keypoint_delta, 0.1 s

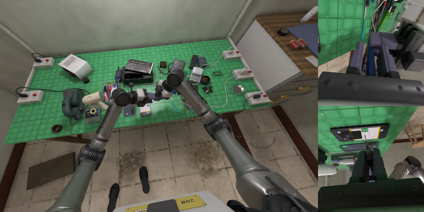R -13 556 297, -54 82 -18, 32 0 -95, 12. L -44 540 286, 79 55 26, 52 -83 18, 28. Camera 667, 0 92 40, 100 0 0

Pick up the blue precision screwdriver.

R500500500501499495498499504 L500500500498504499502497500
